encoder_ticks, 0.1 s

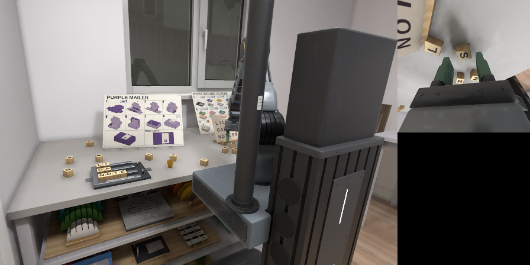R joints 26 28 112 0 40 17, 441 -183 789, 0 0 -100, -68 -73 0, 47. Torso joints 388. Base. Camera -454 525 1119, 85 -47 -26, -48 -88 3
2340,2367,3321,2049,2506,2246,47,388,0,0,2048

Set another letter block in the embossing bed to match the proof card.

2344,2377,3326,2057,2494,2225,47,388,0,0,2048
